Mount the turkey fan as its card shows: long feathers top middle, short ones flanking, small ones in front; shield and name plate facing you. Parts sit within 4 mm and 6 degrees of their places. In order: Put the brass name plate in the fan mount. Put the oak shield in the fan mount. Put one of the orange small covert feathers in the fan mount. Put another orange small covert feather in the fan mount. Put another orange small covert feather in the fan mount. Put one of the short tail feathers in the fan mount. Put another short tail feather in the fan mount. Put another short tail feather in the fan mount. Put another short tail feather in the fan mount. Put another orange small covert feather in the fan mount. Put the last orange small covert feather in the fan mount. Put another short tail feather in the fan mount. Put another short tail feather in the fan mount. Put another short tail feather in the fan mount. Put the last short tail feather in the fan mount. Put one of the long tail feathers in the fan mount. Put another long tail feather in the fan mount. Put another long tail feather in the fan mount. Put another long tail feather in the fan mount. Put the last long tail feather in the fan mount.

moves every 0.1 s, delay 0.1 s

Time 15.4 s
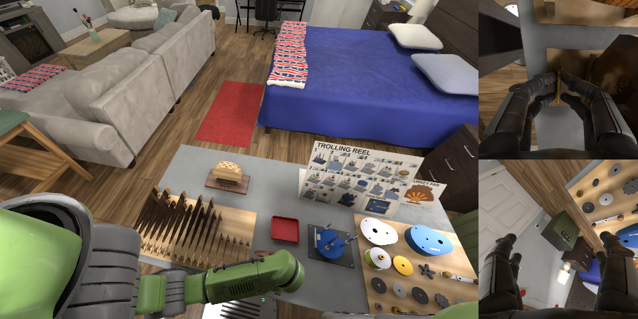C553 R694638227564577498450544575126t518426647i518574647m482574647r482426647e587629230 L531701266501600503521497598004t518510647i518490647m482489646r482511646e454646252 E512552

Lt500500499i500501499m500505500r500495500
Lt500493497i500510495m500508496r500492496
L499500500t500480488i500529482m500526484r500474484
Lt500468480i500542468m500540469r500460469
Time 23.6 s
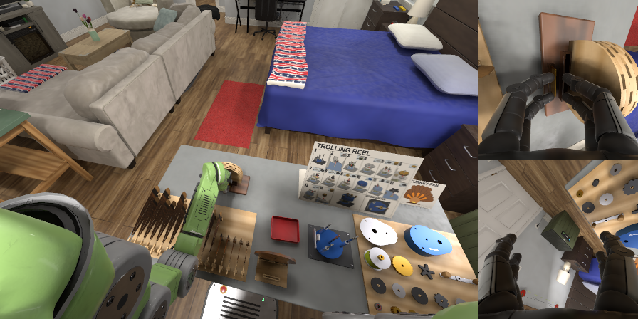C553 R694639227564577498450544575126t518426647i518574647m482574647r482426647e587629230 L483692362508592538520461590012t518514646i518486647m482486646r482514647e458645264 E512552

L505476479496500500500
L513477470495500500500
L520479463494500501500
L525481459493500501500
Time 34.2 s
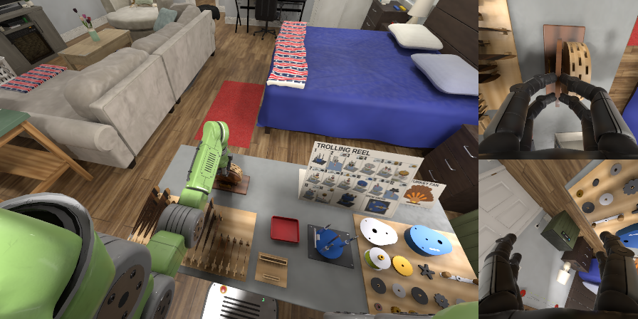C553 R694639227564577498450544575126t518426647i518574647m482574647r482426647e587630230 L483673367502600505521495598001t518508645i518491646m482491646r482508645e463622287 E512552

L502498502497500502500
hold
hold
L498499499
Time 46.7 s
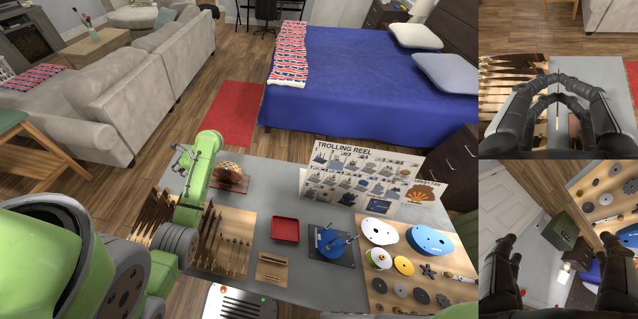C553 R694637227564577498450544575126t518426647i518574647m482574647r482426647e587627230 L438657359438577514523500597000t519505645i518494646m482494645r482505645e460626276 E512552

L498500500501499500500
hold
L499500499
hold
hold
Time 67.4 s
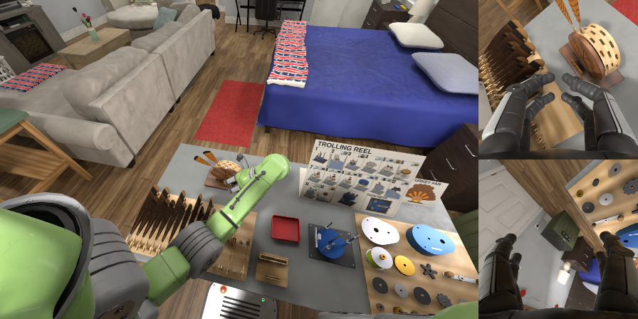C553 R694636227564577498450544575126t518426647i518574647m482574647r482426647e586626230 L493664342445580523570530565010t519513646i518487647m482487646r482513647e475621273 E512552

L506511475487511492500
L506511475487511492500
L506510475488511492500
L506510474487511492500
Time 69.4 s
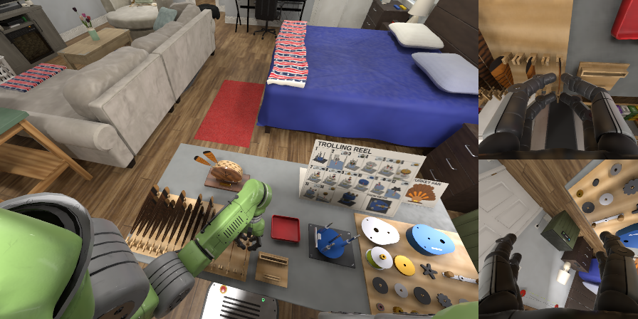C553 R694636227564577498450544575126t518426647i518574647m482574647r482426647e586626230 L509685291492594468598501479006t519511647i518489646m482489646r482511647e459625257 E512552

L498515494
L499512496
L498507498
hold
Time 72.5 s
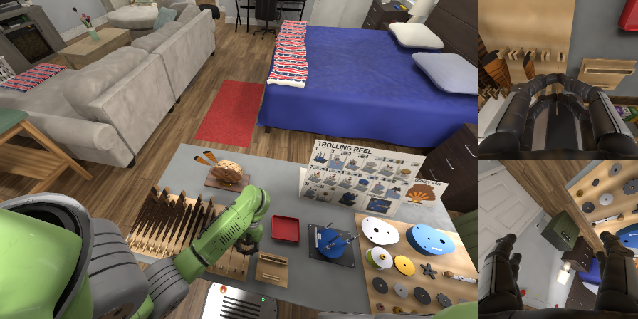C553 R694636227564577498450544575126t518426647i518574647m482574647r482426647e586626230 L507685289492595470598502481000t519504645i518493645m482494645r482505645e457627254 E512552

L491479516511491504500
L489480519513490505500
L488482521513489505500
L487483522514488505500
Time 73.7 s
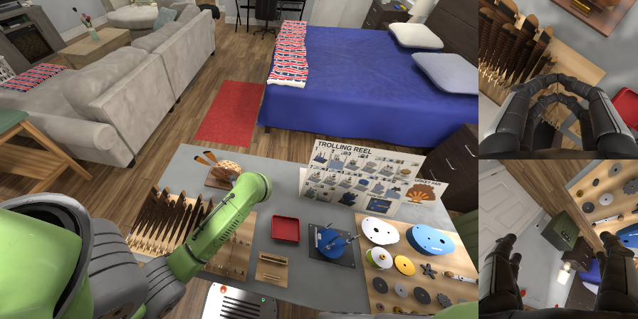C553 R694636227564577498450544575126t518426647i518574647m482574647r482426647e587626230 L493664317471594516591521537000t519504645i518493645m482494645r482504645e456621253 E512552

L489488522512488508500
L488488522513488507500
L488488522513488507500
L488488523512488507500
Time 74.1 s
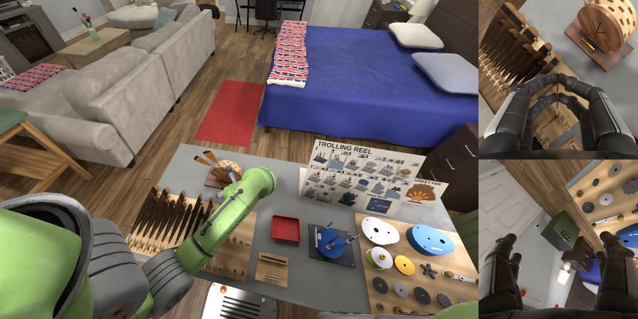C553 R694636227564577498450544575126t518426647i518574647m482574647r482426647e586626230 L488659326458587526580522556000t519504645i518493645m482494645r482504645e460620257 E512552

L489488523512487507500
L490489522512487507500
L491488521512487508500
L491487520512487508500
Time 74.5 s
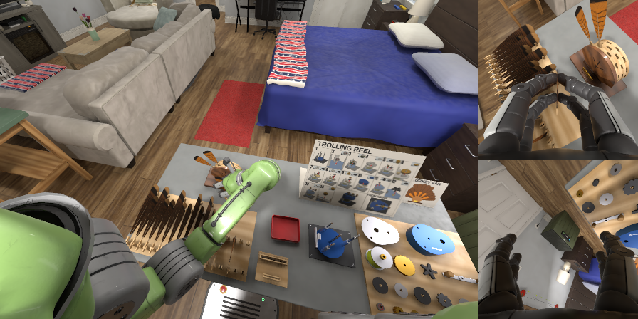C553 R694636227564577498450544575126t518426647i518574647m482574647r482426647e586626230 L483654337443576531565518574000t519504645i518493645m482494645r482504645e465620262 E512552

L491487519512487507500
L492487519512487507500
L493485518512487507500
L494485515511487506500
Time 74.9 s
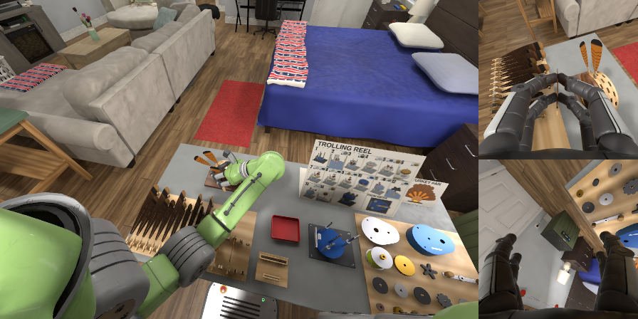C553 R694636227564577498450544575126t518426647i518574647m482574647r482426647e586626230 L479648345429564530547511588000t519504645i518493645m482494645r482504645e471618269 E512552

L496485512509488506500
L498487508507489506500
L498489505506491505500
L498490503505493503500
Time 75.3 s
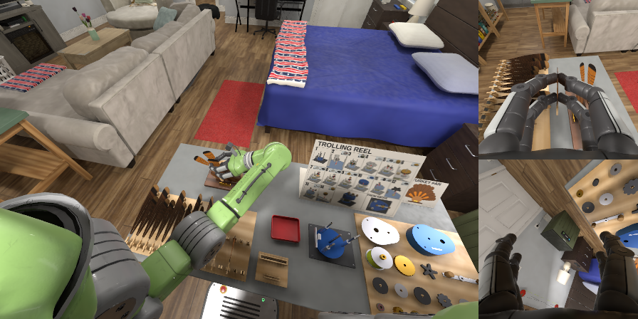C553 R694636227564577498450544575126t518426647i518574647m482574647r482426647e586626230 L478642350419554524530503595000t519504645i518493645m482494645r482504645e477613277 E512552

Re501500501 L498492502503494502500e507484509
L498494501502495502500
L499496500
hold
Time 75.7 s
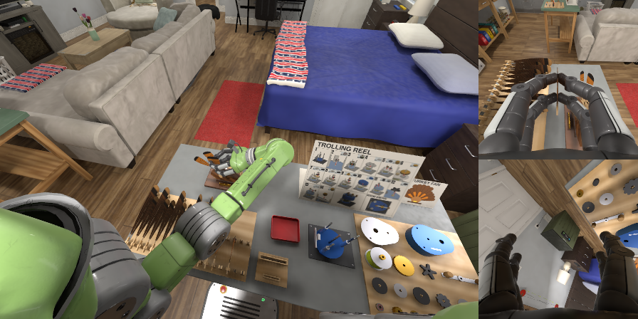C553 R694637227564577498450544575126t518426647i518574647m482574647r482426647e586627230 L478640351415550519522500598000t519504645i518493645m482494645r482504645e480608280 E512552

hold
hold
L500501508501500502500
L503502518501501503500
L505502525502501504500
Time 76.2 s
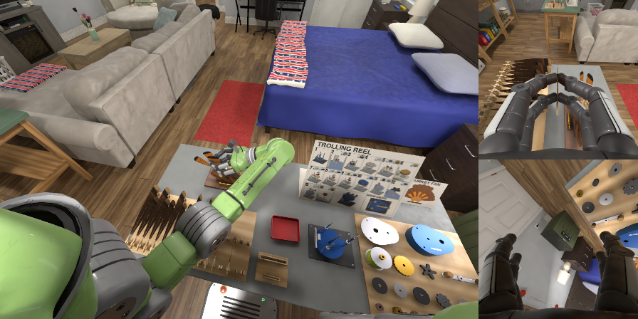C553 R694637227564577498450544575126t518426647i518574647m482574647r482426647e586627230 L478640352415549519522500598000t519504645i518493645m482494645r482504645e481608282 E512552

L507503527502501505500
L508503525502501505500
L508503521501501505500
L506504517501501505500
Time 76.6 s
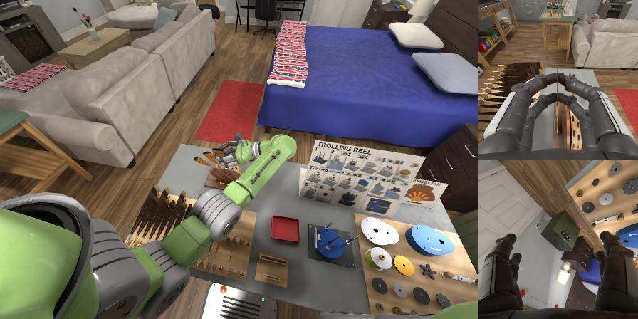C553 R694637227564577498450544575126t518426647i518574647m482574647r482426647e586627230 L481641363411542520522499598000t519504645i518493645m482494645r482505645e487610291 E512552

L505504514501500504500t500471479i500543464
L505505512501500503500
L505506511501500502500
L503508508501500502500
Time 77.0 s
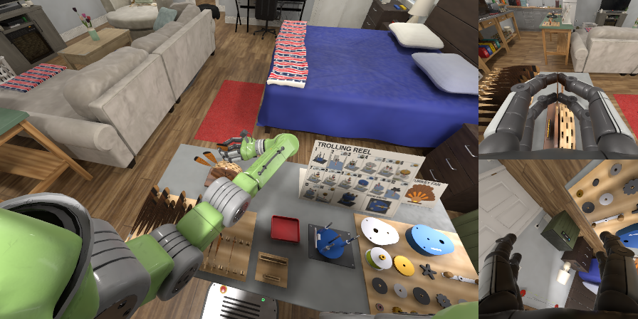C553 R694637227564577498450544575126t518426647i518574647m482574647r482426647e586627230 L484643370409535520522500598000t519504645i518493645m482494645r482505645e493608298 E512552

L502509506
L500509502
L499508499
L498508498
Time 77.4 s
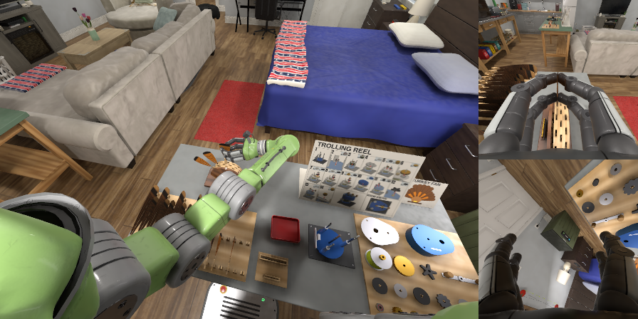C553 R694637227564577498450544575126t518426647i518574647m482574647r482426647e586627230 L485647373408533520521500598000t519504645i518493645m482494645r482505645e495608302 E512552

L498507498
hold
hold
hold
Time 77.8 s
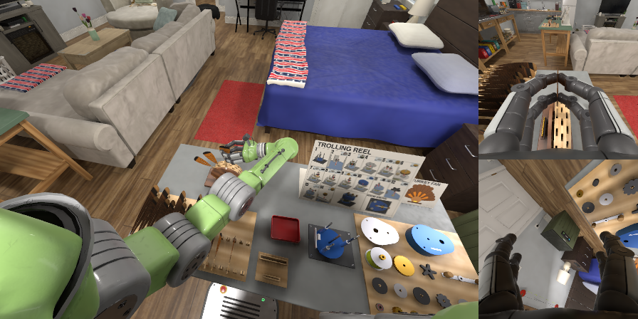C553 R694637227564577498450544575126t518426647i518574647m482574647r482426647e586627230 L485650373408533520521500598000t519504645i518493645m482494645r482505645e495610302 E512552

hold
hold
hold
L498499498
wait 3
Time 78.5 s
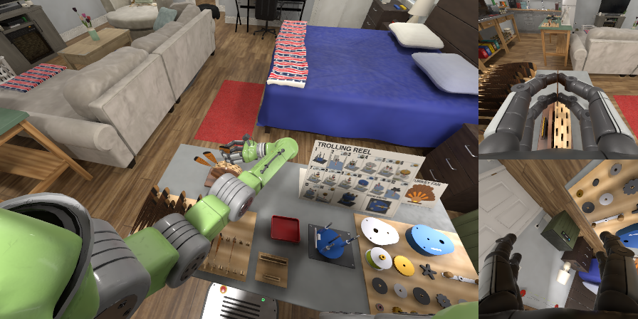C553 R694637227564577498450544575126t518426647i518574647m482574647r482426647e586627230 L485649373408533520522500598000t519504645i518493645m482494645r482505645e495610302 E512552

L499500499
L499502499
L499503499
L499504499
L499506499
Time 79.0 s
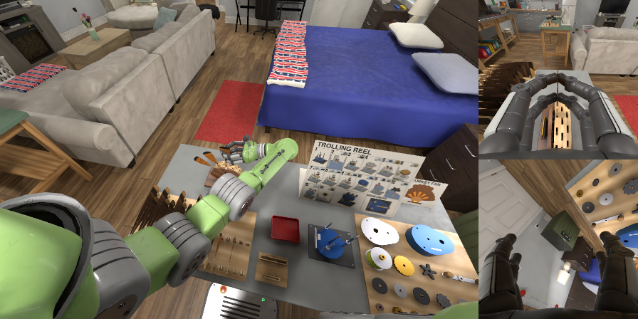C553 R694637227564577498450544575126t518426647i518574647m482574647r482426647e586627230 L485651373408533520522500598000t519504645i518493645m482494645r482505645e495610302 E512552

L499508499
L498505499
hold
hold
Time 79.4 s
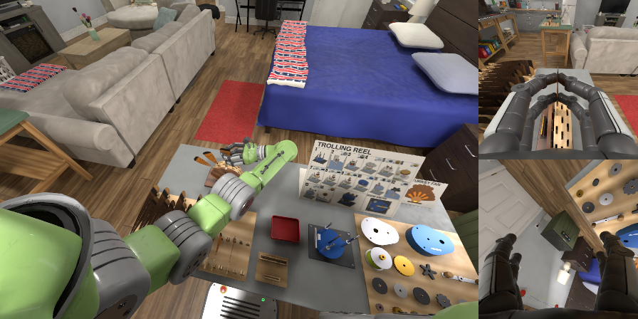C553 R694637227564577498450544575126t518426647i518574647m482574647r482426647e586627230 L485653373408533520521500598000t519504645i518493645m482494645r482505645e496611302 E512552

hold
L499504499
L499509499
L499510499
L498509499
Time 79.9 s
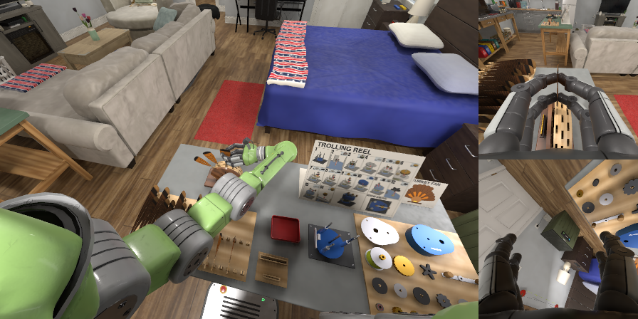C553 R694637227564577498450544575126t518426647i518574647m482574647r482426647e586627230 L485655373408533520521500598000t519504645i518493645m482494645r482505645e496611303 E512552

L498508499
L498507498
hold
hold
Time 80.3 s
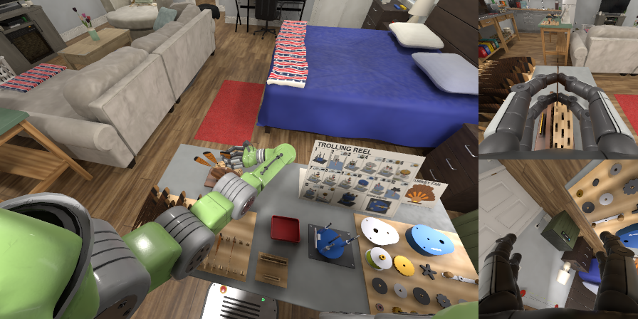C553 R694637227564577498450544575126t518426647i518574647m482574647r482426647e586627230 L485658373408533520522500598000t519504645i518493645m482493645r482504645e497612303 E512552

Li500544463r500458465
hold
Lt499477486i500536475m500535476r500466476
L498501499t500492496i500514494m500513494r500487494
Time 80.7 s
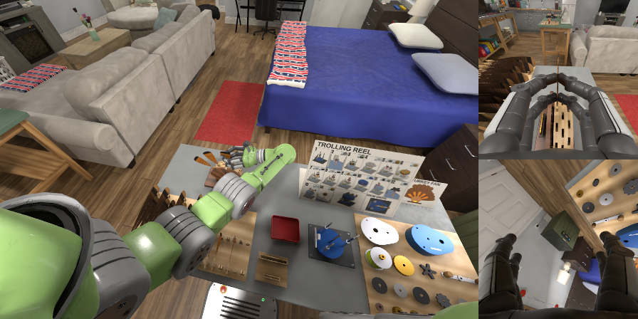C553 R694637227564577498450544575126t518426647i518574647m482574647r482426647e586627230 L485658373408533521522499598000t519504645i518493645m482494645r482504645e497612304 E512552

L498499498t500501500i500500501m500500501r500501500
L499499498i500499500m500499500
L501499498t500501499i500498499m500499499r500501499
L506499497t500501499i500498499m500498499r500501499
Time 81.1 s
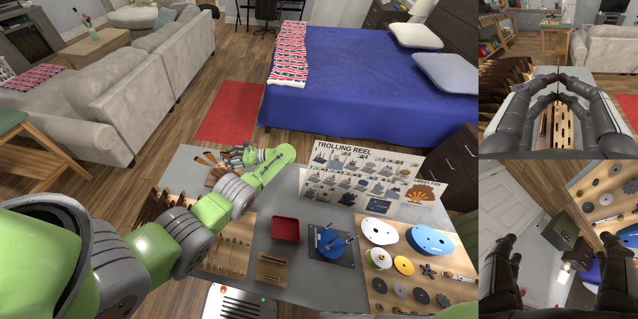C553 R694637227564577498450544575126t518426647i518574647m482574647r482426647e586627230 L485658373408533520522500598000t519507646i518492647m482492646r482507646e497612303 E512552

L513498495t500503499i500497499m500497499r500503499
L522495494i500497500
L527493492t500502500i500498500r500503500
L522494490499502498500t500502501i500499501m500499501r500503501
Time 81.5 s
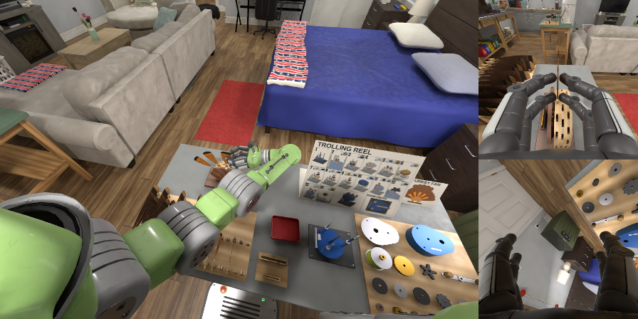C553 R694637227564577498450544575126t518426647i518574647m482574647r482426647e586627230 L492658371408533520522500598005t519509645i518489645m482489645r482509645e502608305 E512552

Re501501500 L515496487496505497500t500503501i500499501m500499501r500503501e499509483
L506498482493508496500t500503501i500499501m500499501
L499499479492511495500t500502501m500499501
L493501477491513494500
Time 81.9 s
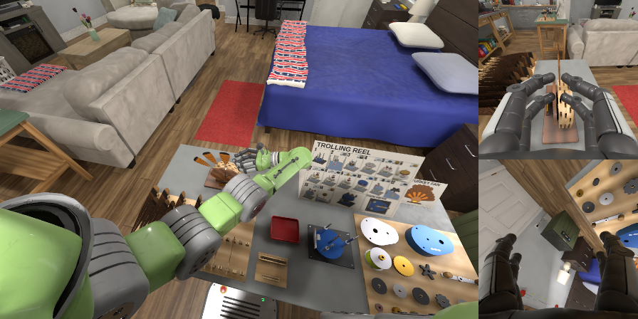C553 R694638227564577498450544575126t518426647i518574647m482574647r482426647e585628229 L499657366411538525528504596009t519512646i518487646m482488646r482512646e502610299 E512552

L490502477490513494500
L488503478489513494500
L487504479489514494500
L487504480489514495500
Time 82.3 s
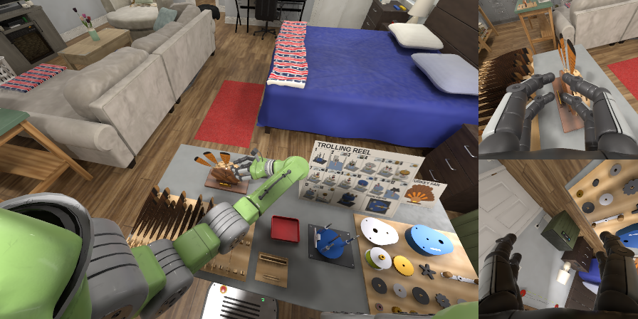C553 R694638227564577498450544575126t518426647i518574647m482574647r482426647e587628230 L497658358421551535548514587010t519513646i518487647m482487647r482513646e489620284 E512552

L486504480489513495500
L485504480490513494500
L485504479490513494500
L485505479489513494500
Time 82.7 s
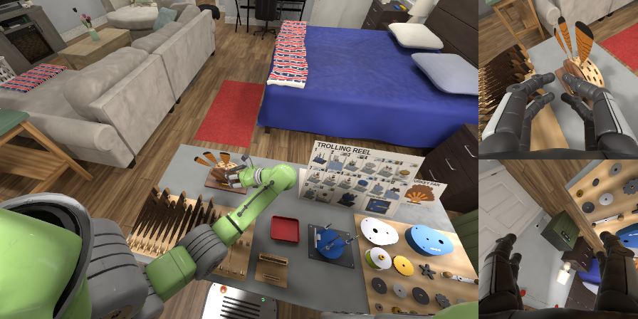C553 R694638227564577498450544575126t518426647i518574647m482574647r482426647e586628230 L492660350435563542566521572010t519513646i518487647m482487647r482513646e476626271 E512552

L485505480489514494500
L486505481489514493500
L486505481489513493500
L486506480489513494500
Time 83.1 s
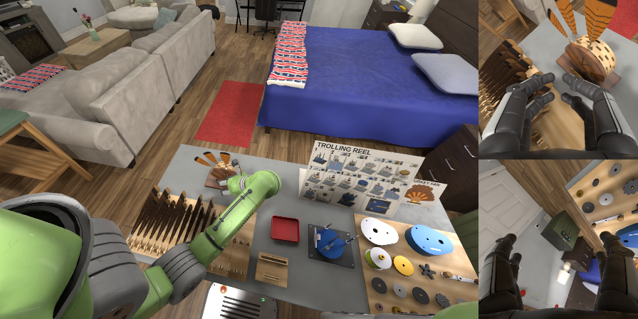C553 R694638227564577498450544575126t518426647i518574647m482574647r482426647e587628230 L487663341451576543582524552010t519513646i518487647m482487647r482513646e464628261 E512552

L486506480489514494500
L485506481489514493500
L485506481490513493500
L486506481490513493500
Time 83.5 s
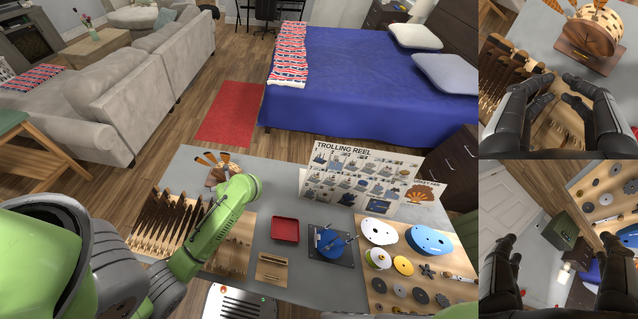C553 R694638227564577498450544575126t518426647i518574647m482574647r482426647e587628230 L482666333467586538593522530010t519513646i518487647m482487647r482513646e454628251 E512552

L487507481489514494500t500498500i500502500m500502500r500499501
L487507481489514494500t500497499i500505498m500506498r500496499
L486508482489513493500t500499500i500501500m500501500r500499500e496502483
Re502502500 L487508483490513494500e499506486
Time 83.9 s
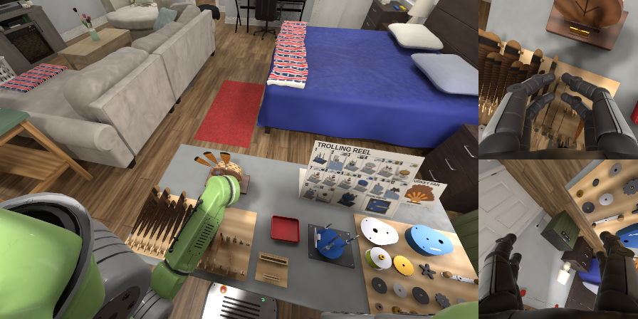C553 R694638227564577498450544575126t518426647i518574647m482574647r482426647e587628230 L477669325483594529598515508007t519512646i518489646m482489646r482512646e449627242 E512552

L488508484491512494500m500498501
L490509486491511495500
L490510488492510495500
L492513489493508496500
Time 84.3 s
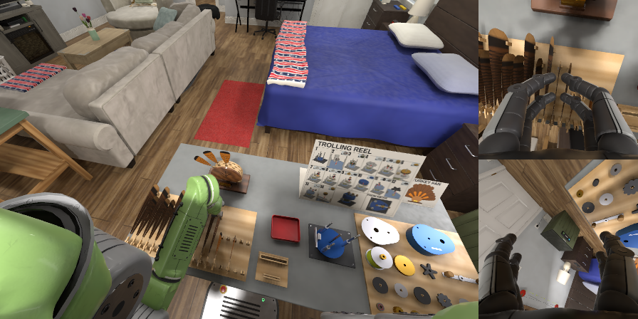C553 R694636227564577498450544575126t518426647i518574647m482574647r482426647e587627230 L473671318496598518599506488007t519512646i518489646m482489647r482511646e449626236 E512552

L493517492495506497500
L495520496497504498500
L498519500499502499500
L499516501
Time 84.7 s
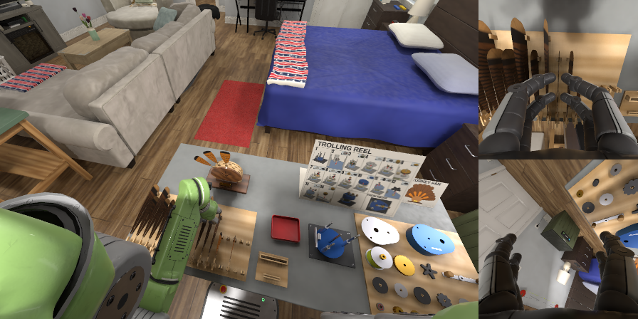C553 R694636227564577498450544575126t518426647i518574647m482574647r482426647e587627230 L471678314502599510598500478007t519512646i518489646m482488647r482511646e450627234 E512552

L499513501
L499507501
hold
L499500500
